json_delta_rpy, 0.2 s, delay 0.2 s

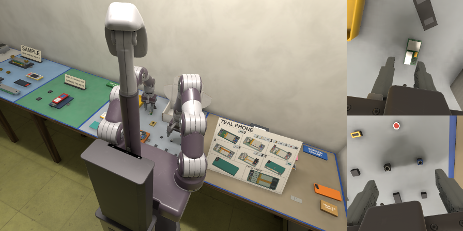R 376 -11 67, 0 0 -100, 0 -100 0, 94. L 553 273 40, -1 0 -100, 20 -98 0, 34. Base. Camera -446 -273 1008, 70 25 -67, 40 -91 8

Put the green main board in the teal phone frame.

{"left": {"position": {"x": 2.6, "y": -1.8, "z": -9.8}, "grip": 0.10}}
